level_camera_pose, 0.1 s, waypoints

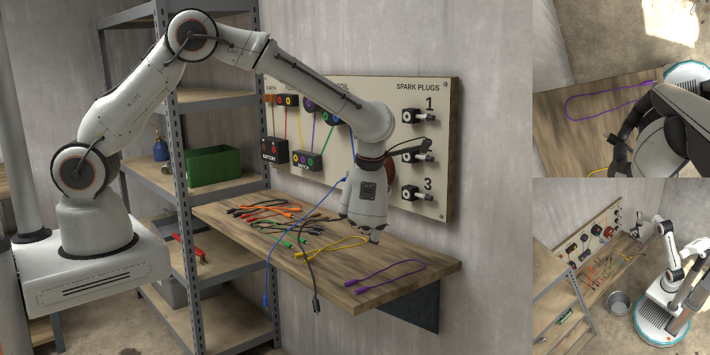R 242 439 1123, 16 65 74, -27 75 -60, 0, tips 25 50 154, 26 79 156, 9 64 89, -14 61 79, -31 60 72. Base. Camera 1315, -2 26 97, 100 7 0
R561610531516565574473575440000t500500500i500500500m500500500r500500500l500500500 B500500500

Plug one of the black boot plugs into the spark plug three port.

R566606533502551586495586450000t506524487i505478486m500500499r500500499l500500499
